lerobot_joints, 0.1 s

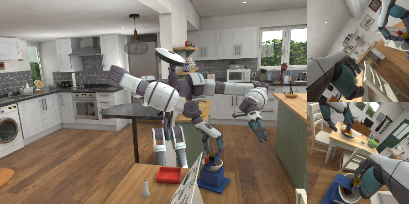R joints 137 30 -123 108 -108 36 -127, 721 25 180, 1 0 -100, 80 61 0, 24, tips 21 35 153, 35 79 155, 8 79 155. L joints 97 74 -81 123 23 -40 49, 743 296 231, 57 7 -82, -76 43 -49, 45, tips 21 -25 153, 33 -91 154, 9 -90 154. Torso joints 481. Base. Camera 1728 -460 691, -96 18 -20, 19 98 -5
{"right_j1.pos": 136.7, "right_j2.pos": 29.9, "right_j3.pos": -123.5, "right_j4.pos": 107.8, "right_j5.pos": -107.6, "right_j6.pos": 36.2, "right_j7.pos": -127.4, "right_grip.pos": 20, "right_thumb_x.pos": 21.0, "right_thumb_y.pos": 35.0, "right_thumb_z.pos": 153.2, "right_index_x.pos": 34.7, "right_index_y.pos": 79.3, "right_index_z.pos": 154.6, "right_middle_x.pos": 8.0, "right_middle_y.pos": 78.8, "right_middle_z.pos": 154.7, "left_j1.pos": 97.5, "left_j2.pos": 73.8, "left_j3.pos": -81.3, "left_j4.pos": 123.4, "left_j5.pos": 23.0, "left_j6.pos": -40.2, "left_j7.pos": 49.0, "left_grip.pos": 38, "left_thumb_x.pos": 21.3, "left_thumb_y.pos": -24.9, "left_thumb_z.pos": 153.2, "left_index_x.pos": 33.4, "left_index_y.pos": -90.9, "left_index_z.pos": 154.5, "left_middle_x.pos": 9.0, "left_middle_y.pos": -90.4, "left_middle_z.pos": 154.4, "t1.pos": 480.9, "forward.pos": 0.0, "left.pos": 0.0, "turn_left.pos": 0.0}

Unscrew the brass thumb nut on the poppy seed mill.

{"right_j1.pos": 132.6, "right_j2.pos": 30.5, "right_j3.pos": -118.2, "right_j4.pos": 109.5, "right_j5.pos": -116.2, "right_j6.pos": 47.3, "right_j7.pos": -112.1, "right_grip.pos": 20, "right_thumb_x.pos": 21.0, "right_thumb_y.pos": 34.5, "right_thumb_z.pos": 152.6, "right_index_x.pos": 34.6, "right_index_y.pos": 79.9, "right_index_z.pos": 154.6, "right_middle_x.pos": 8.0, "right_middle_y.pos": 80.2, "right_middle_z.pos": 154.7, "left_j1.pos": 97.6, "left_j2.pos": 73.7, "left_j3.pos": -81.8, "left_j4.pos": 123.3, "left_j5.pos": 22.7, "left_j6.pos": -40.2, "left_j7.pos": 49.4, "left_grip.pos": 38, "left_thumb_x.pos": 20.9, "left_thumb_y.pos": -24.8, "left_thumb_z.pos": 152.7, "left_index_x.pos": 33.6, "left_index_y.pos": -90.5, "left_index_z.pos": 153.8, "left_middle_x.pos": 8.8, "left_middle_y.pos": -90.4, "left_middle_z.pos": 154.0, "t1.pos": 482.7, "forward.pos": 0.0, "left.pos": 0.0, "turn_left.pos": 0.0}
